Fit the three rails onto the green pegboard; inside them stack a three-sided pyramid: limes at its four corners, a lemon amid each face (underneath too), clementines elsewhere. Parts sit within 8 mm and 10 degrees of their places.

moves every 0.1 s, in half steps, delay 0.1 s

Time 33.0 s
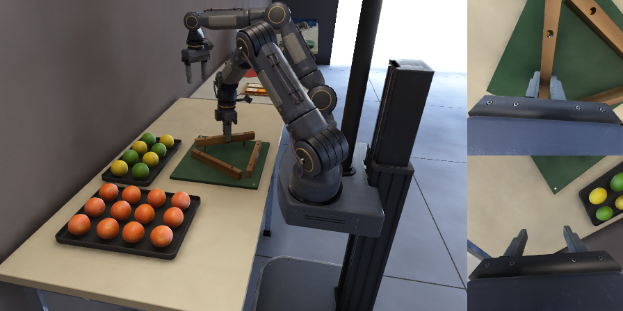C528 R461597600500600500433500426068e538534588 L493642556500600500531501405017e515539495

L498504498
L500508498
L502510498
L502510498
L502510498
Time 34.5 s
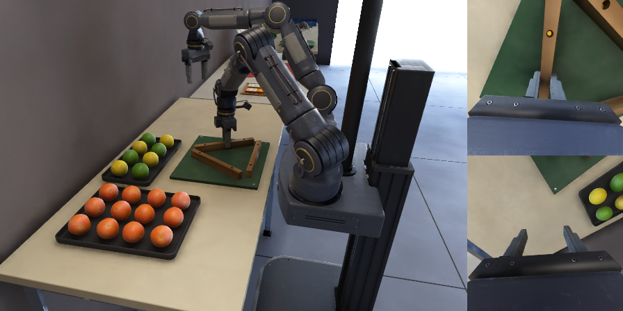C528 R461597600500600500433500426068e538534588 L492648556500600500532500405017e514542497

hold
hold
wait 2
L502498498500500500517
hold
hold
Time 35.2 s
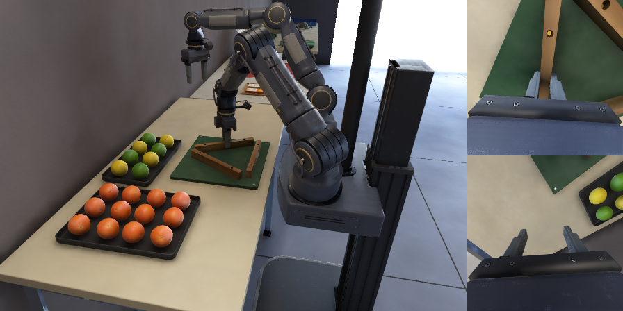C528 R461597600500600500433500426068e538534588 L492648556500600500532500405033e514542497

hold
L502496498
L499480496
L495460495500500500534
L472448484
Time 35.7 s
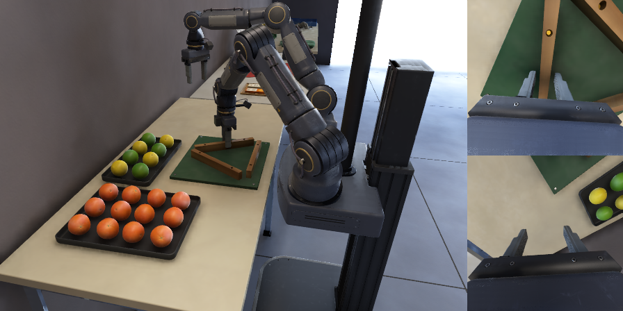C528 R461597600500600500433500426068e538534588 L492645555500600500532500405048e514540496

L441450467500498502500
L411462451503496504500
L398476443503494504500
L387484438503492506500
L387488438503492506500
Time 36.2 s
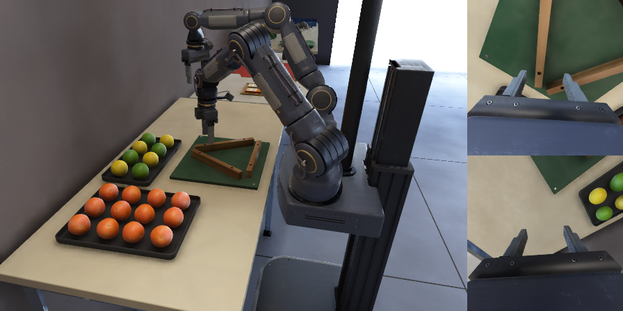C528 R461597600500600500433500426068e538534588 L468636544497600502536503407068e508539485

L389488440503492506500
L385486439503492506500
L387488440503492506500
L389492440503492506500
L402504448503494506500
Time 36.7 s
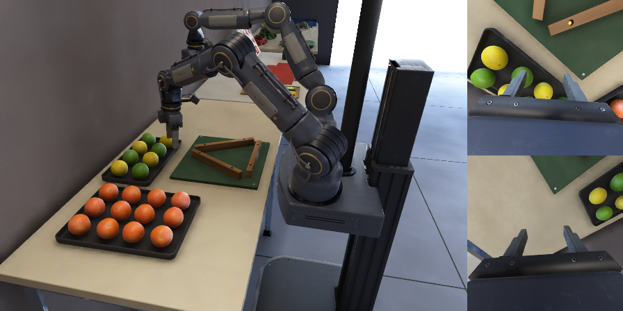C528 R461597600500600500433500426068e539534588 L438633528493600504542507410068e498545478

L418516457
L448528473
L476534489
L494524499
hold
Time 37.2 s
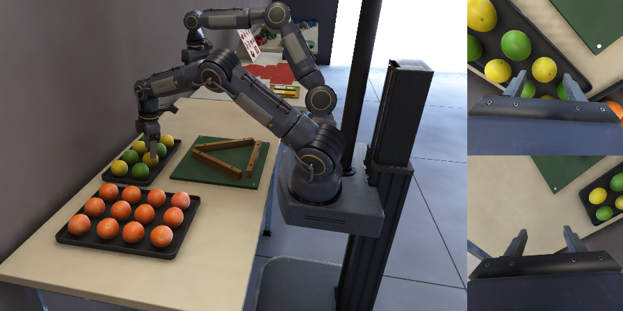C528 R461597600500600500433500426068e539534588 L425640522491600505543508410068e491554477

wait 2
L502498498
hold
L502504498
L500516500
L498526500
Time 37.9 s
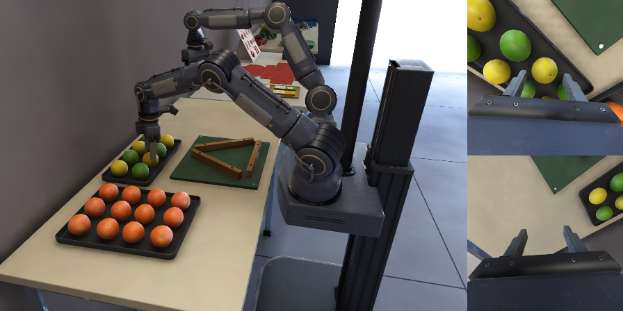C528 R461597600500600500433500426068e539534588 L425641522491599505543508410068e491554477

L498526500500500502500
L500518500
hold
L502500498
L502498498500500500482
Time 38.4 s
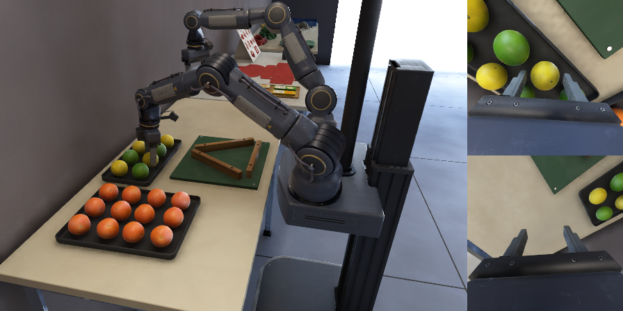C528 R461597600500600500433500426068e539534588 L425646522490599505543508410068e490556478

hold
hold
hold
hold
hold
hold
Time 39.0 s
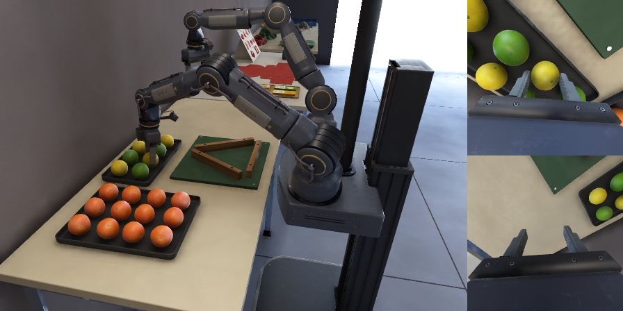C528 R461597600500600500433500426068e539534588 L425646522490599504543508410053e490556478

L502498498500500500495
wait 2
L504476499
L510454501
L537440507500502500500e522460485
L570444511500506500500e536444481
L603456517500516498500
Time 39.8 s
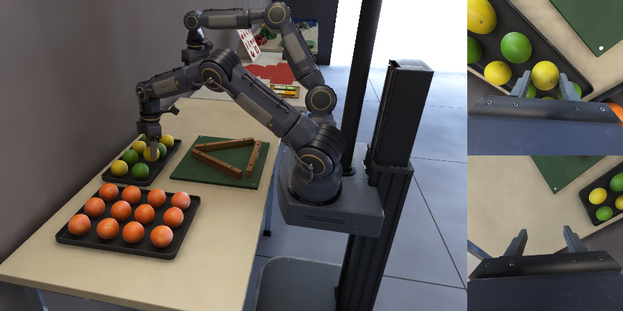C528 R461597600500600500433500426068e539534588 L430637524490599505542508410052e495547475

L621476518497526494500
L632486521495532493500
L634492522495532493500
L634494520495534493500
L632494521495534495500
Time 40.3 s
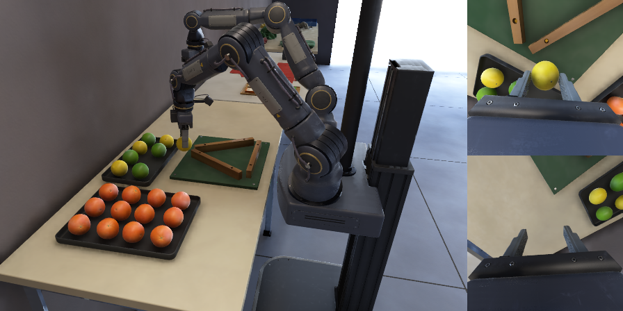C528 R461597600500600500433500426068e538534588 L465632530496600503516504401052e508534473

L634496520495534495500
L626500520495530495500
L609516518497520496500
L586532513498510498500
L549542506500504498500
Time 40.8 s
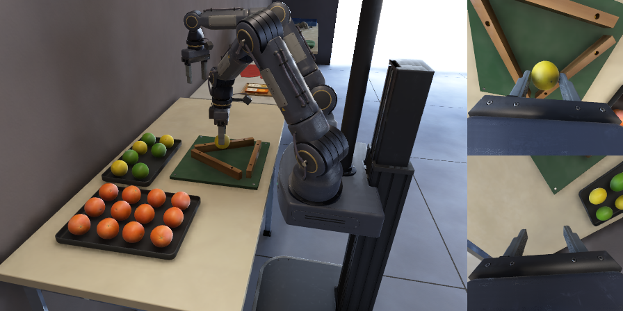C528 R461597600500600500433500426068e538534588 L494634534499600500494500400052e517529476

L518542502
L502538498
L500530498500500500510
L502516498500500500507
hold
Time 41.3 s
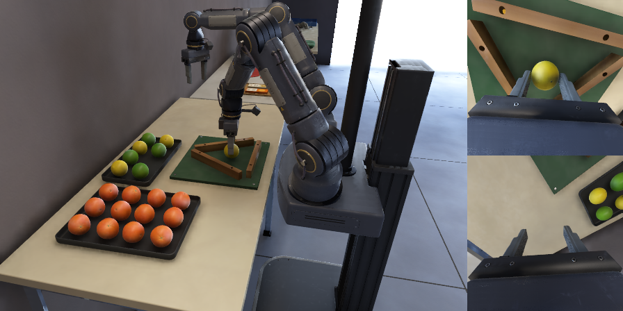C528 R461597600500600500433500426068e538534588 L497644535500600500493500400052e515532480

hold
hold
hold
hold
hold
L502478498e500496486
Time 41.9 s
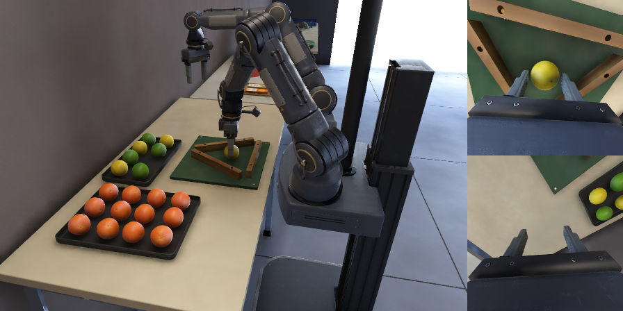C528 R461597600500600500433500426068e538534588 L497644535500600500493500400059e515532480

L499458494500500500508
L488444471
L476444445500504500500
L463460416500514500500
L452480395500524500500
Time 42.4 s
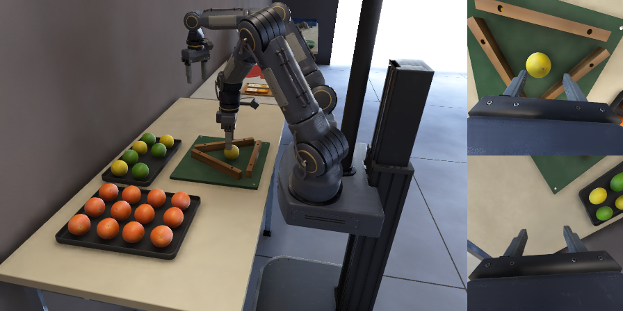C528 R461597600500600500433500426068e538534588 L494632527500600500491500400067e518527466

L446494386500530500500
L446500386500534500500
L446502384500536500500
L447502388498536500500
L446502386498536500500
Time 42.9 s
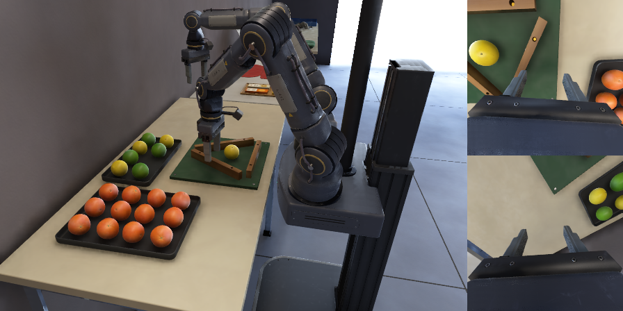C528 R461597600500600500433500426068e538534588 L479631498500600501463501407067e518526446

L446502384500538502500
L449504388500536502500
L447508390498532500500
L455518407498522500500
L466530424498512500500
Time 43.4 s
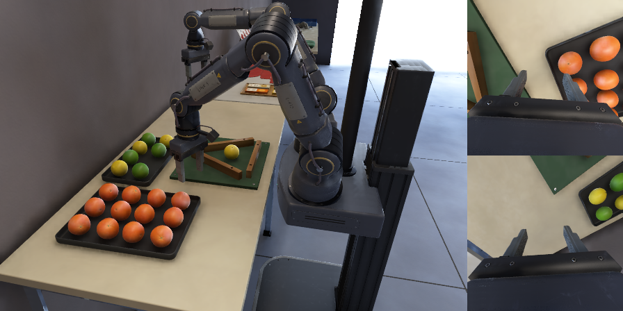C528 R461597599500600500433500426068e538534588 L465633469500600500436500423067e519529434

L480536452
L491536479
L499522496500500502500
hold
hold
